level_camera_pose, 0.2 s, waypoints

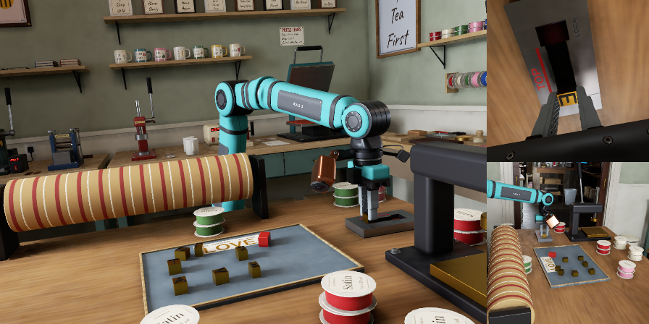R 276 303 892, 0 100 0, 22 0 -97, 25. Base. Camera 346, -1 17 99, 100 8 0
R569576473500600500522500403025 B500500500

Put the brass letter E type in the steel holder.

R569578473500600500522500403000
